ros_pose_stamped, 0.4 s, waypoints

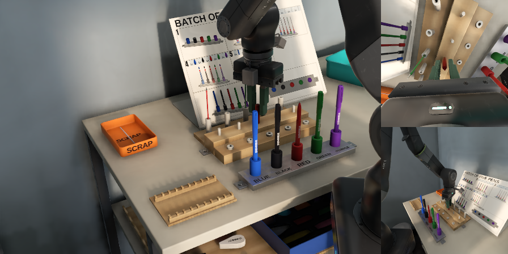R 336 -341 76, 0 1 -100, -89 46 0, 20. Camera 257 629 550, 22 -85 -47, -97 -21 -7
pose: {position: {x: 0.3356, y: -0.3410, z: 0.0761}, orientation: {x: -0.522, y: 0.853, z: 0.003, w: 0.001}}
gripper: {position: 0.0199}

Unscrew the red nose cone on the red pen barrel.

pose: {position: {x: 0.3351, y: -0.3398, z: 0.1037}, orientation: {x: -0.511, y: 0.860, z: 0.000, w: 0.003}}
